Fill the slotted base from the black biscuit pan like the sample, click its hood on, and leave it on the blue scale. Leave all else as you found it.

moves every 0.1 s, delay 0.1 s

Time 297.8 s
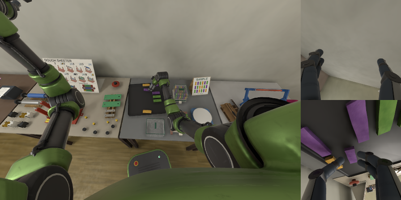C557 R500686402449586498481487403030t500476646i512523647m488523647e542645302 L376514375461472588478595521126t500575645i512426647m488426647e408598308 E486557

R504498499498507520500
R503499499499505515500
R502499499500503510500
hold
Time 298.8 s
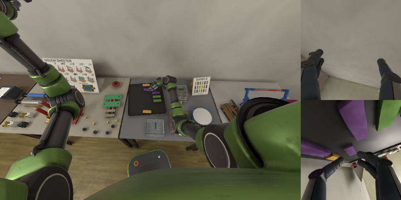C557 R502684403426567503477479405030t500476646i512523647m488523647e547647298 L376514375461472588478595521126t500575645i512426647m488426647e408598308 E486557

R500502499499500500500
R500505499499501500500
R500509499
R500512499
R500513498
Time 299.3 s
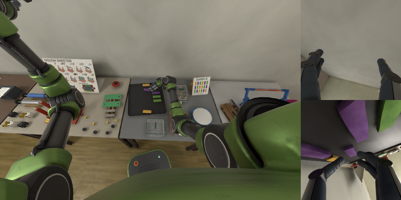C557 R502686403426567503477478405030t500476646i512523647m488523647e547647298 L376514375461472588478595521126t500575645i512426647m488426647e408598308 E486557

R500512499t500505500i500496500m500495500
R500509499i500495500
R500506499t500505500i500495500m500495500
Rt500502499i500498499m500498499
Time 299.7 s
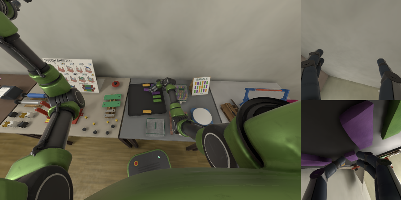C557 R501690403426567503477478405024t500479646i512521647m488520647e547647298 L376514375461472588478595521126t500575645i512426647m488426647e408598308 E486557

Rt500504498i500496498m500497498
Rt500506497i500494498m500496498
Rt500506498
Ri500493499
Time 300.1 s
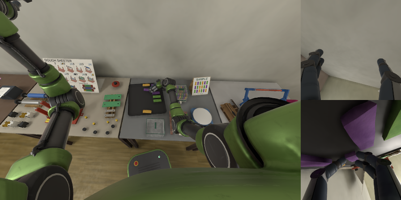C557 R501691403426567503477478405020t500481644i512521646m488516645e547647298 L376514375461472588478595521126t500575645i512426647m488426647e408598308 E486557

Ri500493498
R500498499
R500494499i500492498
R501487497500500498500
R504480493500500496500t500502500i500494499m500501501
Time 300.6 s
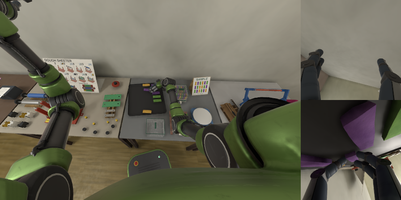C557 R501690403426567503477478405019t500482644i512521647m488514645e547647298 L376514375461472588478595521126t500575645i512426647m488426647e408598308 E486557

R508477484499499490500t500500501i500496499m500503501
R513476473498499483500
R519476462497498475500t500503499m500501500
R526476452497498469500i500495499m500499500
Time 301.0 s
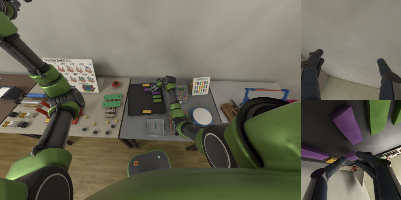C557 R504684398433574502475480405021t500480646i512521647m488516646e547648295 L376514374461472588478595521126t500575645i512426647m488426647e408598308 E486557

R531476445497498466500t500505498
R535477438497498465500i500494498m500498499
R537479435496499465500t500505499i500493498
R539481433496499466500m500498500
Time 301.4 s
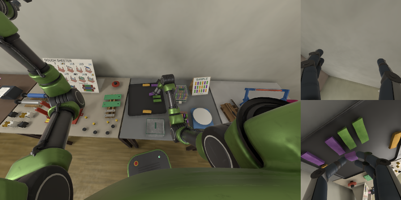C557 R514677382463593499471487405020t500481645i512521647m488515645e545652286 L376514375461472588478595521126t500575645i512426647m488426647e408598308 E486557

R539484432496498466500t500505499i500492498m500498500
R540486432496498466500t500506498
R540488433495498465500i500491497
R540490434495498465500
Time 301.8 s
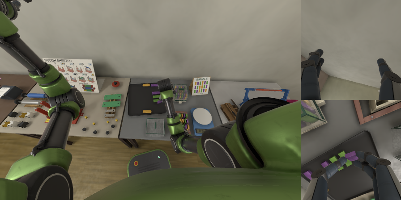C557 R527671360501600495469496405018t500482645i512521647m488513645e545656273 L376514375461472588478595521126t500575645i512426647m488426647e408598308 E486557

R538494440495498465500
R534497447496498465500
R529500458496499468500
R524502468497499472500
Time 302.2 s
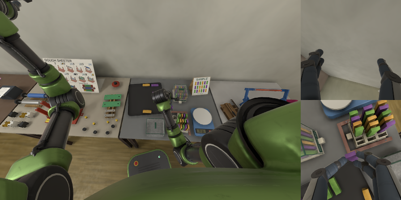C557 R543665342539591491471504404018t500482645i512521647m488513645e552654261 L378511376461472587478595521126t500575645i512426647m488426647e410594309 E486557

R519504479497499478500
R514505486498499484500t500503500i500492498m500501501
R509505492499499490500t500501500i500494498m500502501
R505503496
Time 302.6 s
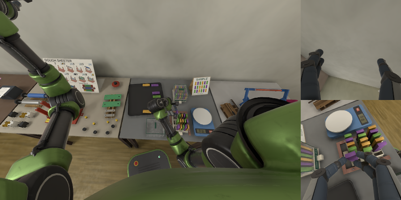C557 R550666333563577490474509404018t500482645i512521647m488513645e556654255 L378511376461472587478595521126t500575645i512426647m488426647e410594309 E486557

R503502498500500498500
Rt500503499i500495499m500501500
R501500499
hold
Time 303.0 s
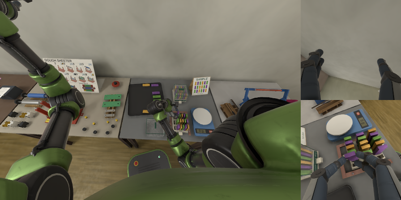C557 R551667332567574490474510404020t500480646i512520646m488515646e557654253 L378511376461472587478595521126t500575645i512426647m488426647e410594309 E486557

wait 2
R500500500
R500502500
R500504500
R501505499
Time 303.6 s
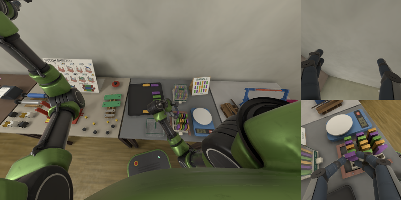C557 R551667332567574490474510404020t500480645i512520647m488515646e557654253 L378511376461472587478595521126t500575645i512426647m488426647e410594309 E486557

R501506498
R501506498501499500500
R501506497502499500500
R500506497503500499500
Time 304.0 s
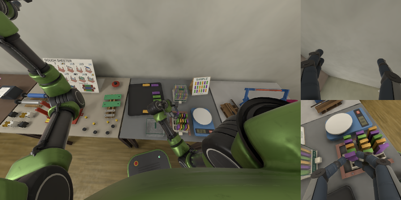C557 R551669332567574490475510404020t500480645i512520647m488515646e558654252 L378511376461472587478595521126t500575645i512426647m488426647e410594309 E486557

R500506497504500499500
R500506497504500500500
R501506497504500500500
R501506497503500500500
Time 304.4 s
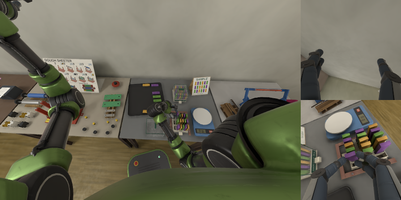C557 R551671332567574493475514404020t500480645i512520647m488515646e559654251 L378511376461472587478595521126t500575645i512426647m488426647e410594309 E486557

R501506497503500500500
R500505498
hold
hold
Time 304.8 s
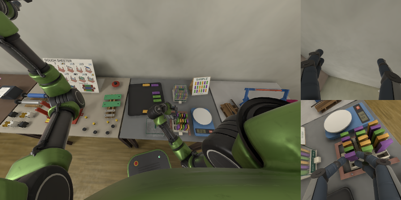C557 R552673331567574495475517405020t500480645i512520647m488515646e560654249 L378511376461472587478595521126t500575645i512426647m488426647e410594309 E486557

hold
hold
Rt500501500i500497499
Rt500501500i500499500
Rt500498500i500502500m500502500
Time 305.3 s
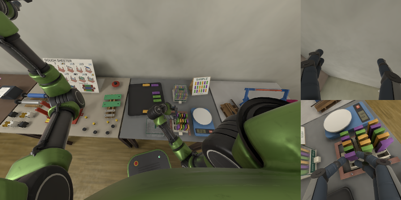C557 R551674331567574496475517405021t500480646i512520647m488515646e560654249 L378511376461472587478595521126t500575645i512426647m488426647e410594309 E486557

Rt500497500i500503500m500503500
Rt500496500i500504500m500505500
Ri500503500m500505500
Ri500501500m500505501
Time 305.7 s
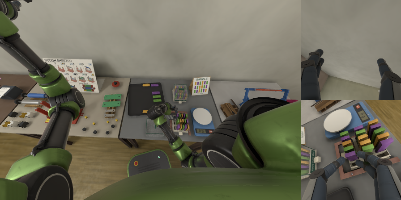C557 R551674331567574496475517405028t500477646i512524647m488519646e560654249 L378511376461472587478595521126t500575645i512426647m488426647e410594309 E486557

Ri500499500
R499497499
R495494498
R492487502500499502500m500501500
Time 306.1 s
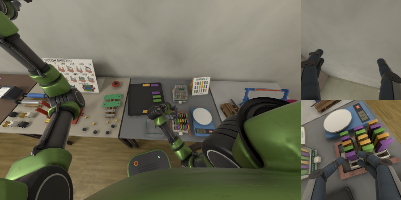C557 R551673331567574496475517405030t500476646i512524647m488522647e560654249 L378511376461472587478595521126t500575645i512426647m488426647e410594309 E486557

R489478511499497506500
R484477525498495513500
R476484541497492520500
R469494555497490525500
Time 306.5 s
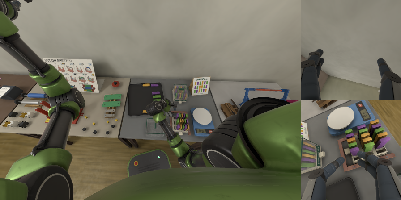C557 R547667336561579497477514404031t500476646i512524647m488523647e557654253 L378511376461472587478595521126t500575645i512426647m488426647e410594309 E486557

R463503564497489528500
R461510567498489529500
R461516567498489529500
R466520559498489528500
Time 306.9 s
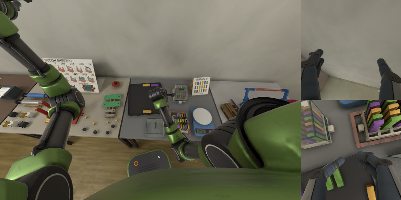C557 R532673355534594499486504401031t500476646i512523647m488523647e546657266 L376514375461472588478595521126t500575645i512426647m488426647e408598308 E486557

R473523548498490526500
R481522534498492522500
R489520521499494517500
R494515511500496511500
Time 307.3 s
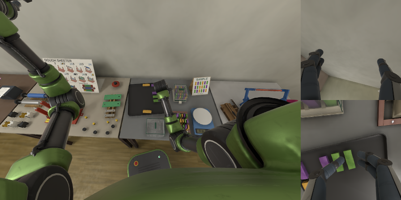C557 R522680370507600498496498400031t500476646i512523647m488523647e544655277 L376514375461472588478595521126t500575645i512426647m488426647e408598308 E486557

hold
R499504500
hold
hold
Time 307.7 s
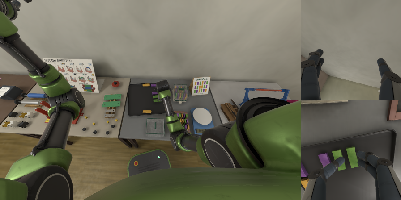C557 R521683372500600498499498400031t500476646i512523647m488523647e544655278 L376514375461472588478595521126t500575645i512426647m488426647e408598308 E486557

hold
R501503499500501500500
R501507498
R500513497500502501500
R500517497
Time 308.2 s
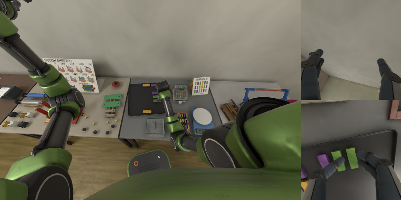C557 R521685372500600498498498400031t500476646i512523647m488523647e545655277 L376514375461472588478595521126t500575645i512426647m488426647e408598308 E486557

R500517498
R501515498500501500500t500505500i500495500m500495500
R501510499t500506500i500494500
R501507499m500495500
